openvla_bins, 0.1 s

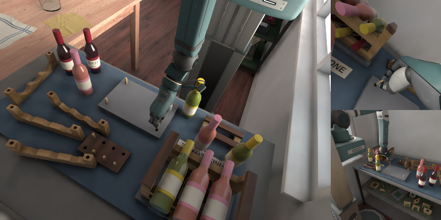R -26 45 644, -16 60 78, -56 60 -58, 0, tips 15 36 124, 17 56 125, 7 45 64. Base. Camera 1427, 13 -58 -81

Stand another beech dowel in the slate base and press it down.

128 129 129 129 129 127 1 128 128 128 128 128 128 128 128 128 128 128 128
